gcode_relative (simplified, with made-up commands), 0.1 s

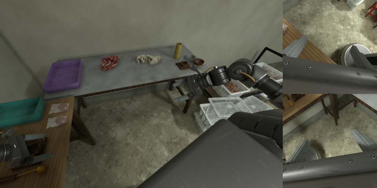R 404 -457 281, 54 59 -60, 72 -69 -3, 110. L 544 187 187, 14 -70 -71, -98 -19 0, 110. Base. Head -34 46. Camera 119 -44 752, 57 -39 -72, -56 -83 0

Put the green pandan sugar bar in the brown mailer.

M100 (base) 25.9 -0.4 -2.1
